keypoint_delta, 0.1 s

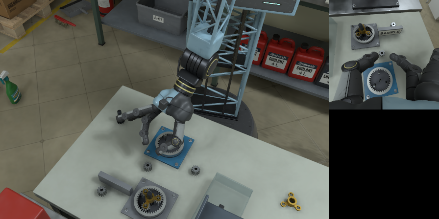R -28 809 542, -46 73 -51, -77 -4 64, 30, tips 0 -28 176, 30 125 157, 0 26 178, -30 124 157. Camera 903, 0 77 64, 100 0 0

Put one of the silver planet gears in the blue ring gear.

R497517498514504496503503496t500497500i500501500m500501500r500500500
